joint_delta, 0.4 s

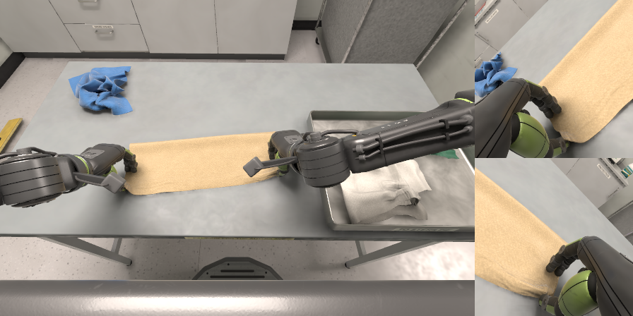R joints 89 40 -113 137 31 -80 101, 376 -98 845, 4 0 -100, 99 14 4, 33, tips 15 23 124, 23 70 126, 7 72 125, -10 41 62, -21 39 58. L joints 84 84 -112 144 31 -58 72, 340 265 842, 0 0 -100, -99 11 0, 34, tips 15 -23 124, 23 -71 125, 7 -72 125, -10 -41 62, -21 -39 59. Torso joints 376. Base. Head 0 58. Camera 90 1 1330, 53 0 -85, 0 -100 0

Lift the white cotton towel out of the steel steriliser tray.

R541514497513530527474502t500499500i500502500m500500500r500500503l500500501 L528525522504571512427502t500501500i500499500m500499500r500500503l500500501 T496 B500500500
